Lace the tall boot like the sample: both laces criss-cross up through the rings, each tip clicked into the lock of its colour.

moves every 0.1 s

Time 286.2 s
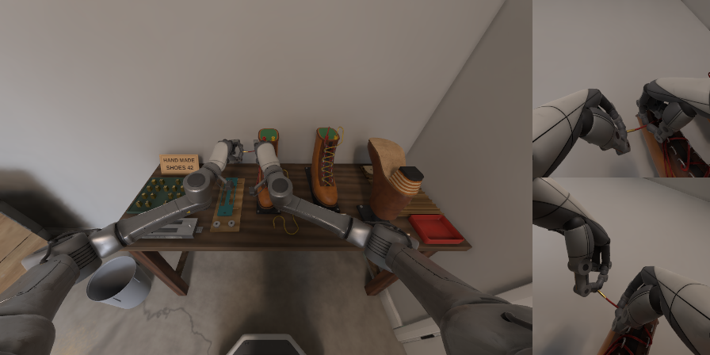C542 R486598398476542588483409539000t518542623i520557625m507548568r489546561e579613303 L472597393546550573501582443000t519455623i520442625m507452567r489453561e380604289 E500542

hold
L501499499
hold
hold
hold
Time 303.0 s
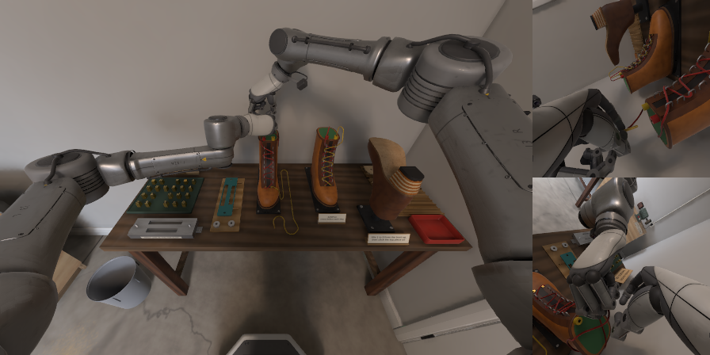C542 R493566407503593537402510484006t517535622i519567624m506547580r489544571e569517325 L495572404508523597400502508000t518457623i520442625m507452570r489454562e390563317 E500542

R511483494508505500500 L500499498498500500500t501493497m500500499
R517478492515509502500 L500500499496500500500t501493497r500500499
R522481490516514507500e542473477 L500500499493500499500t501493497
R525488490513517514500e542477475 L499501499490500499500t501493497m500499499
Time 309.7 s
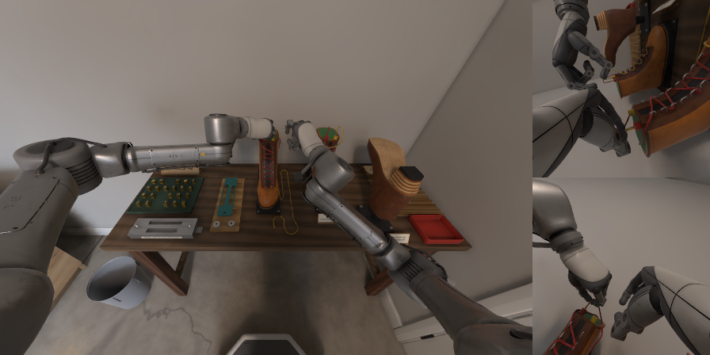C542 R515577387465549580482413546006t517535622i519567624m506547580r489544571e593621287 L494581405508541591400504508000t518458623i519442624m507451568r489453560e390557318 E500542

L500504499t501492497
L500503499t501492497
Lt501492497
Lt501492498
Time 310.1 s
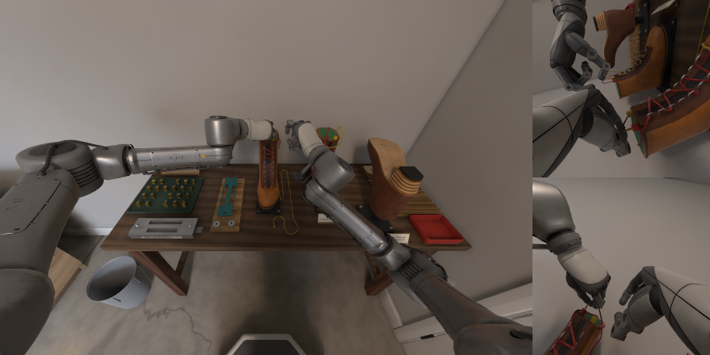C542 R515576387465549580482413546006t517535622i519567624m506547580r489544571e593621287 L494582405509541591400504508000t518458623i519442624m507451568r489453560e390558318 E500542

L500502500t501492497
Lt501492497
Lt501492497
L500499499
hold
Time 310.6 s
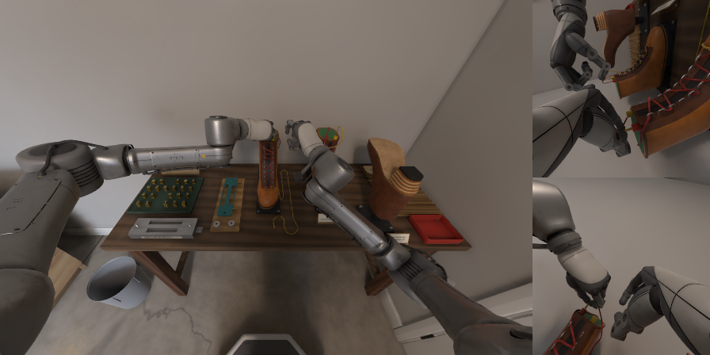C542 R515577387465549580482413546006t517535622i519567624m506547580r489544571e593621287 L494582405509541591400504508000t518458623i519442624m507451568r489453560e390558318 E500542

Lt501492497
Lt501492497
L500499499t501492497
Lt501492497
Lt501492497
Lt501492497
Lt501493498i501507497
Lt500497499i500503498m500500502r500502503
Lt500503499i500496499m500502507r500503507
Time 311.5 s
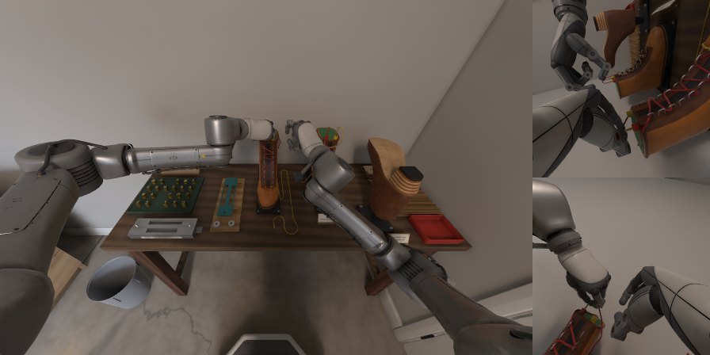C542 R515577387465549580482413546006t517535622i519567624m506547580r489544571e593621287 L494582405508541591400504508000t518458623i519442624m507451569r489454561e390558318 E500542

Lt499507499i499492499m500501507r500501508
Lt499507500i499492500m499501509r500500507
Lr500501505
Lm500501504
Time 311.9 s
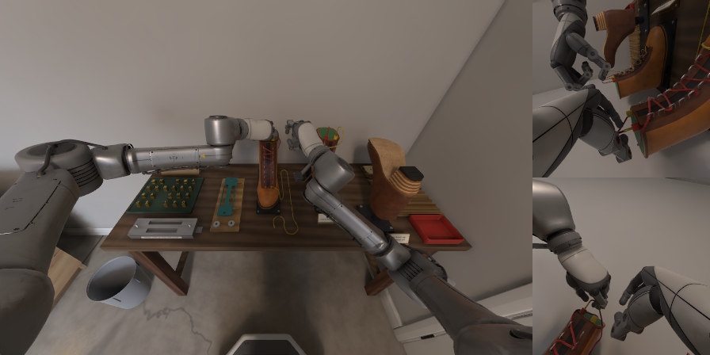C542 R515577387465549580482413546006t517535622i519567624m506547580r489544571e593621287 L494582405508541591400504508005t517465622i518434624m507453579r489456571e390558318 E500542

Lm500500502
L500499498
L500498496
L499496493
L497491486
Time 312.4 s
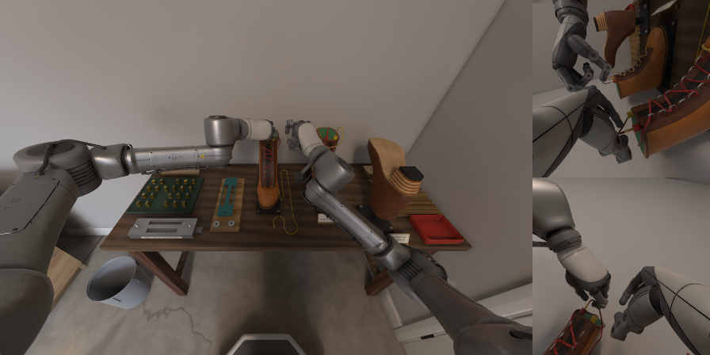C542 R515577387465549580482413546006t517535622i519567624m506547580r489544571e593621287 L494581404508541591400504507005t517465622i518433624m507453580r489457571e389557317 E500542

L494485479
L488477473
L484473470
L485476475
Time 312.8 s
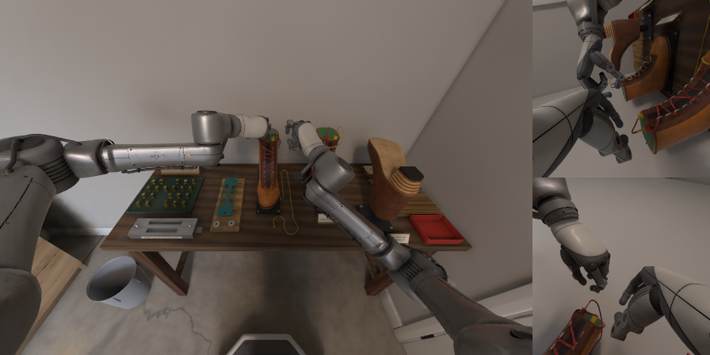C542 R515577387465549580482413546006t517535622i519567624m506547580r489544571e593621287 L489573393508541591400504508006t517465622i518433624m507453580r489457571e381551313 E500542

L489483482
L495491491500500500500
hold
hold
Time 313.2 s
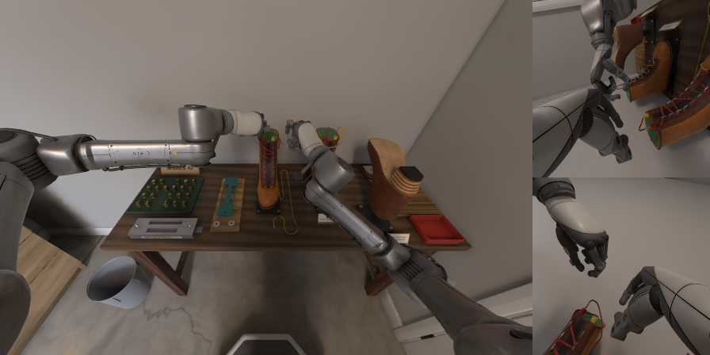C542 R515577387465549580482413546006t517535622i519567624m506547580r489544571e593621287 L486568389509541591400504508006t517465622i518433624m507453580r489457571e378547310 E500542

L500499499
R500500497 L500499498500500499500
R500504493499497498500 L499498495497498496500
R498510488497493494500 L499499491494495492500
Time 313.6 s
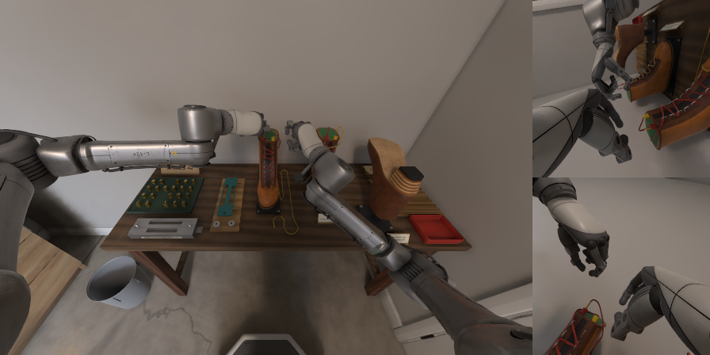C542 R515577386465550579482413546006t517535622i519567624m506547580r489544571e594621287 L486568389509541591400505507006t517465622i518433624m507453580r489457571e377548310 E500542

R496519479491486488500 L499503487490493485500
R494526471486480482500 L499506484487491478500
R494531468484477478500 L498507482485489475500
R494533468484477477500 L497507481484488475500
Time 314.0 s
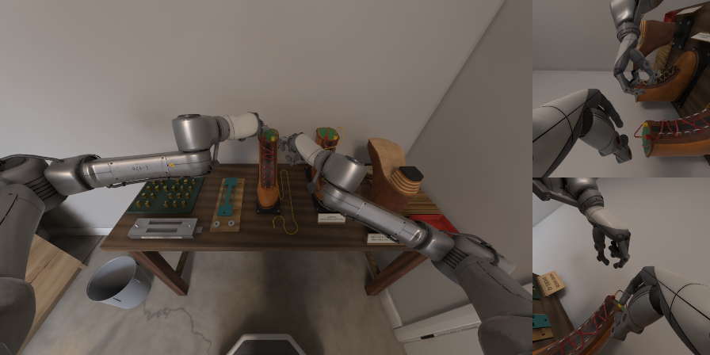C542 R512587376461567563454427550006t517535622i519567624m506547580r489544571e616599290 L485571383511554584405530493006t517465622i518433624m507453580r489457571e375562307 E500542

R495533468484478478500 L496506481484487475500
R495532469485479479500 L497505480484486475500e504540491
R496531470487479481500 L498503479483486476500e506535492
R496530471489480482500 L498502479482487477500e509534493
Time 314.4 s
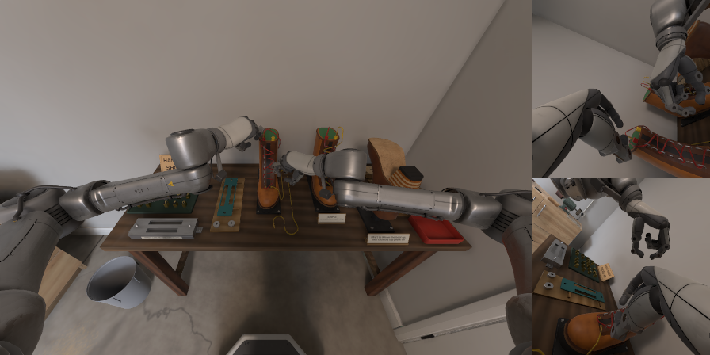C542 R510603362471589536421457543006t517535622i519567624m506547580r489544571e625569297 L485574374519568571426557465006t517465622i518433624m507453580r489457571e376579303 E500542

R496530476490480483500 L498506482482487478500e511535493
R494530482491479485500 L497512485482487479500
R494530489492478487500 L496519489482487480500
R494530494492478488500 L497525492482488481500
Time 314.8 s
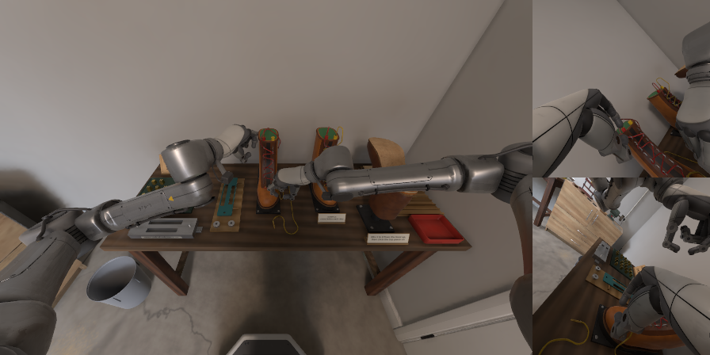C542 R509617353484597517404481520006t517535622i519567624m506547580r489544571e617548308 L484578367531577555456563437006t517465622i518433624m507453580r489457571e381594299 E500542

R493528496492479490500 L497528494482488482500
R491527494492480492500 L496527493482489483500
R491527492492480494500 L496525493482489483500
R492525491492481496500 L497523493483490484500
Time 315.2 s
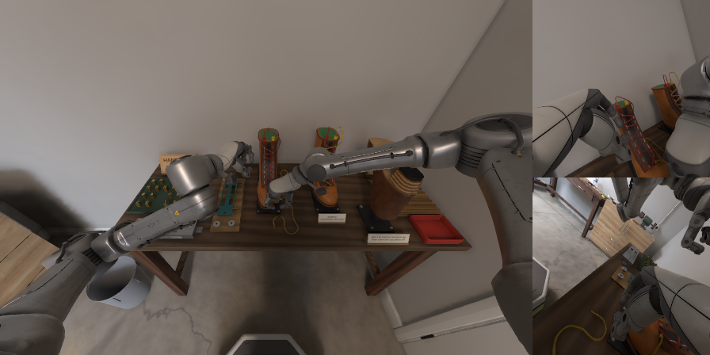C542 R506631350495600501401495487006t517535622i519567624m506547580r489544571e603545318 L483591363547580538488548413006t517465622i518433624m507453580r489457571e386609291 E500542

R494519493493486496500 L498519495488493488500e506518486
R495513496495490495500 L499513496493495492500
R497505498498495496500 L499506497
R499501498
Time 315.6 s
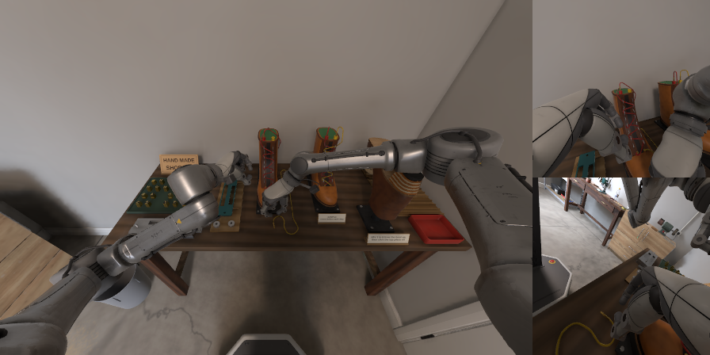C542 R504638348501600493404499472006t517535622i519567624m506547580r489544571e595552322 L482597362555578532501538407006t517465622i518433624m507453580r489457571e388615286 E500542

L501499499500500500500
hold
R501502499
R500514499498501499500
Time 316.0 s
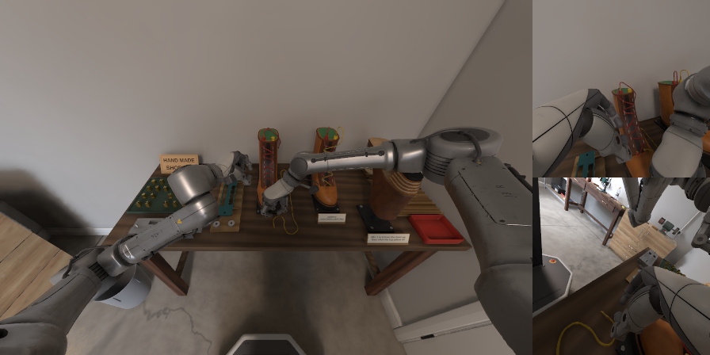C542 R504638348502600493404500472006t517535622i519567624m506547580r489544571e595552322 L482598362555577532501537407006t517465622i518433624m507453580r489457571e388615286 E500542

R500525499495503498500
R500529499495503498500e489521503
R500525499497502499500e489517503
R500518499
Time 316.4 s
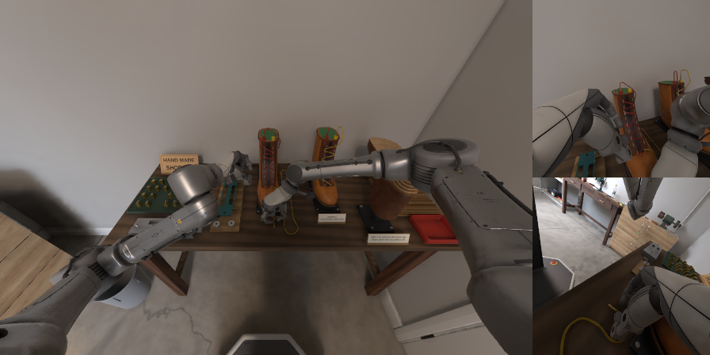C542 R504649348504599486403500475006t517535622i519567624m506547580r489544571e592559323 L482598362555578532501537407006t517465622i518433624m507453580r489457571e388615286 E500542

R500510499
R500504498
R501502499
hold
Rt501502500i500499500
